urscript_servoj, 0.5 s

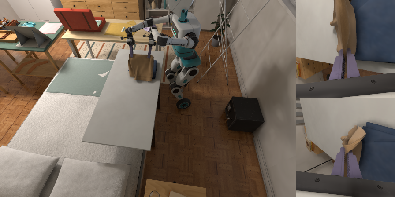R joints 79 15 -70 58 -73 67 53, 602 58 964, 4 72 -70, -29 -66 -69, 7. L joints 109 11 -105 107 -93 104 73, 436 112 965, 30 47 -83, -22 -82 -54, 7. Torso joints 335. Base. Camera 632 1442 2039, -7 -60 -80, -98 17 -4
servoj([1.3795, 0.2581, -1.2288, 1.0051, -1.2795, 1.1754, 0.9225]) # right
rq_move(241) # right
servoj([1.8971, 0.1993, -1.8263, 1.8627, -1.6180, 1.8099, 1.2810]) # left
rq_move(242) # left
set_torso([0.335])
set_base([0.000, 0.000, 0.0000])

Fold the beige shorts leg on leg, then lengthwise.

servoj([1.3905, 0.1571, -1.2290, 0.9032, -1.2689, 1.1902, 0.8649]) # right
rq_move(244) # right
servoj([1.9042, 0.2658, -1.8338, 1.9180, -1.6062, 1.8218, 1.3213]) # left
rq_move(244) # left
set_base([0.000, 0.000, -0.0403])
